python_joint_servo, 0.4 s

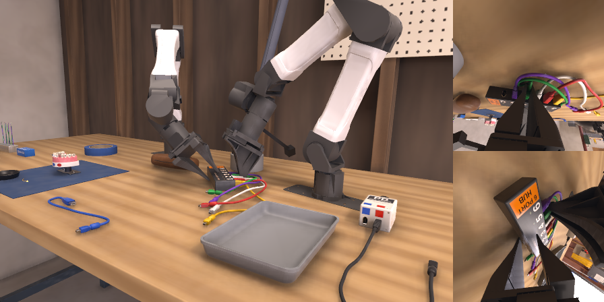R joints 52 15 121 17 51 19, 186 49 27, -28 66 -70, -56 47 68, 28. L joints 85 -21 146 36 113 48, 115 94 19, 42 -26 -87, 55 84 1, 8. Camera 702 633 226, -69 -71 -18, -72 69 2
right.servo_j([0.899, 0.270, 2.117, 0.295, 0.889, 0.325])
right.gripper.move(0.028)
left.servo_j([1.483, -0.364, 2.552, 0.629, 1.972, 0.831])
left.gripper.move(0.008)

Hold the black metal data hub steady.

right.servo_j([0.898, 0.269, 2.117, 0.296, 0.889, 0.325])
right.gripper.move(0.026)
left.servo_j([1.479, -0.353, 2.544, 0.631, 1.975, 0.858])
left.gripper.move(0.000)
